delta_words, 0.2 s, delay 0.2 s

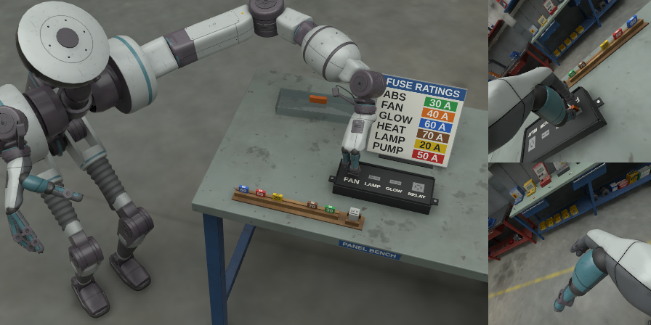R -441 1163 946, 76 59 -28, -56 37 -74, 119, tips 21 -14 152, 30 130 154, 6 130 155. L 322 1418 1363, 13 99 -7, 33 3 94, 3, tips 21 -43 153, 34 -67 155, 9 -67 154. Base. Camera 1494, -1 72 70, 100 1 0

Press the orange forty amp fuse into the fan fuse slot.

R right 0t500500500 L down 3 away 1 cw 2 close 3t502480493i498511496m499510495 B500500500
